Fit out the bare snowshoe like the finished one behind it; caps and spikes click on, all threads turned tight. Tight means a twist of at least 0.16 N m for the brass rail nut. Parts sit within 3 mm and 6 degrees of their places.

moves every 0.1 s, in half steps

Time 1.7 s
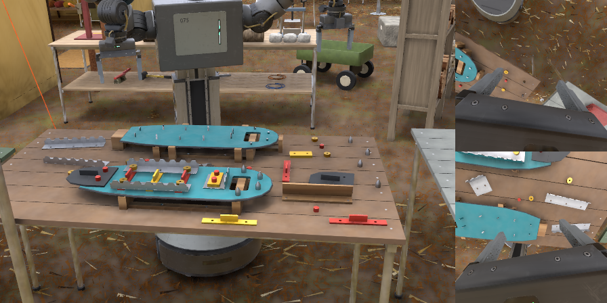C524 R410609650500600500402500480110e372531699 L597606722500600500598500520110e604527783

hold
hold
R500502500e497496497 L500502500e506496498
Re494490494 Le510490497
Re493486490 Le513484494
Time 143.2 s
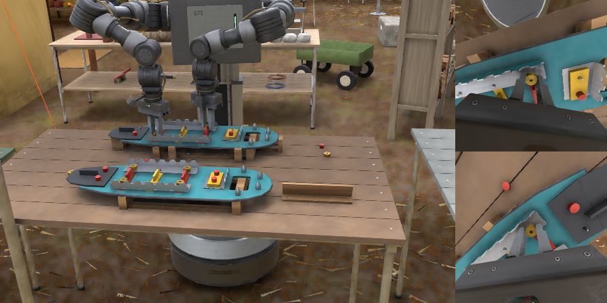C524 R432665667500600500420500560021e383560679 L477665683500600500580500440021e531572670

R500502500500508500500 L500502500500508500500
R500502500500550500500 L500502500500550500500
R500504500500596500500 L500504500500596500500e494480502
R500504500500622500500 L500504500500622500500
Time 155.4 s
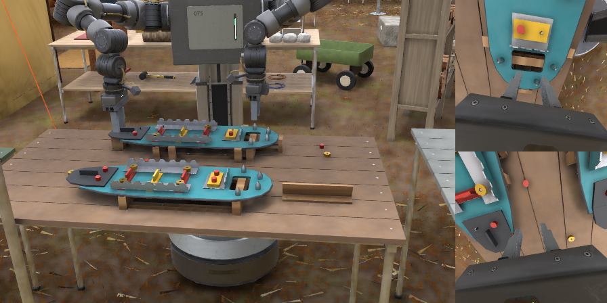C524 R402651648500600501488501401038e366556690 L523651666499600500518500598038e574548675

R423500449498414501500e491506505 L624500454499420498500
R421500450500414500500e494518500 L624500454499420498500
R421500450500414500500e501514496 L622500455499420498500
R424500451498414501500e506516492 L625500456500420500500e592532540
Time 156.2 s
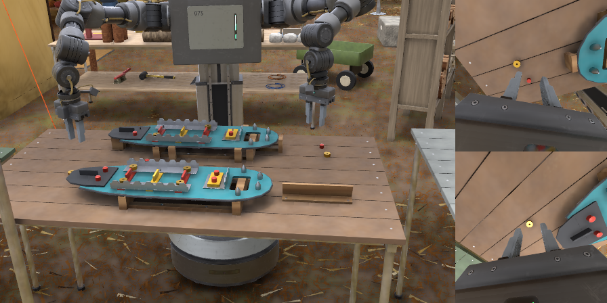C524 R371652628500600501586500450038e369562686 L572652648499600500420499559038e608556690

R458560473498454501500e522558478 L556558478499464498500
R481562487500476500500e514554483 L526562490499484498500
R492548496 L508548498
R500528500 L500526500
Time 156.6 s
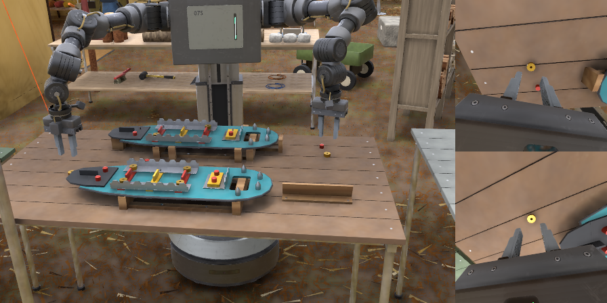C524 R365664624500600501595500470038e373573682 L580664645500600501410500544038e610564689

L498508501498500501500
R501502502
L500500500
hold
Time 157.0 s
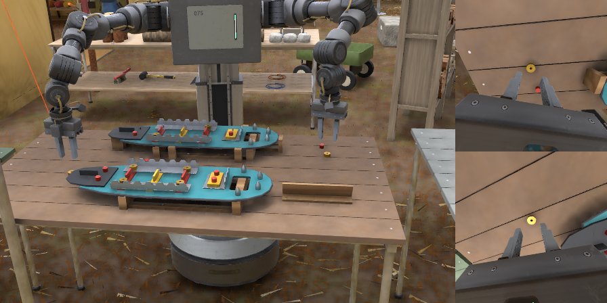C524 R365665624500600500595500470038e373574682 L580665645500600500410500544038e610564689

R500502500 L500502500
R500508500 L500510500
R500520500 L500520500
R502536499 L500536500e498532494
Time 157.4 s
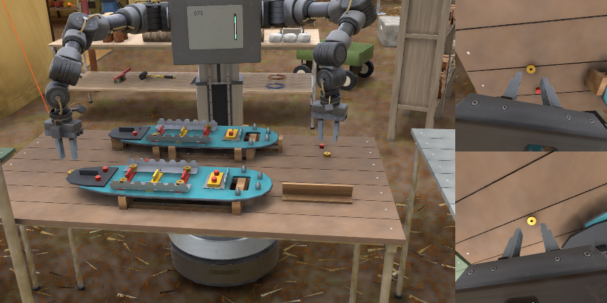C524 R365667624500600500595500469038e373575682 L580667645500600500410500544038e610566689

R501550497e510544497 L500550500e501546491
R499556498e512548498 L500556500e499548492
R500552500e512542498 L500550500
R500536500e512528498 L500536500
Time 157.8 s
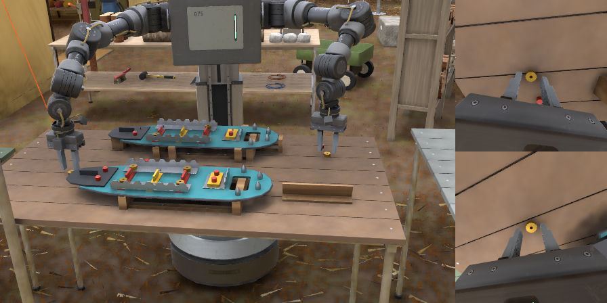C524 R365677624500600501595500469038e375583681 L580677645500600500410500544038e609574688

R500522500 L501524502
R500512500 L500512500
R501506502498500501462 L500506500500500500462
hold
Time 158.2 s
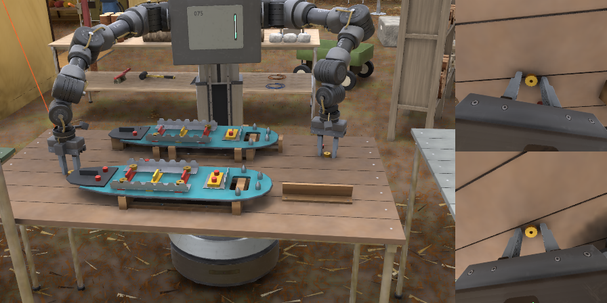C524 R366680624500600500595500470038e376586681 L580680645500600500410500544038e608576687

hold
hold
hold
hold
R500496500 L501496502
